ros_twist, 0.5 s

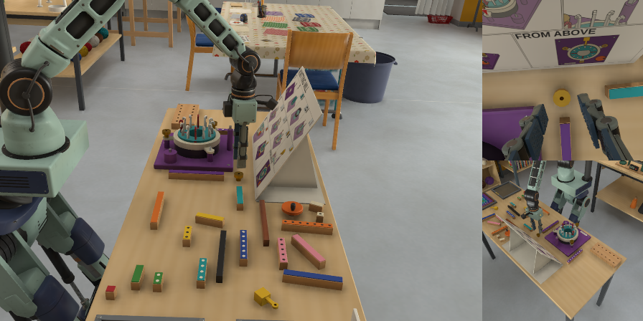R 514 196 79, -1 0 -100, 20 -98 0, 44. Base. Camera 497 -1003 686, 2 89 -46, 100 0 4

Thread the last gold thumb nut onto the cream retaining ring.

twist: {linear: {x: 0.001, y: 0.000, z: -0.028}, angular: {x: 0.00, y: -0.01, z: 0.15}}
gripper: {position: 0.044}
cmd_vel: {linear: {x: 0.000, y: 0.000}, angular: {z: 0.000}}
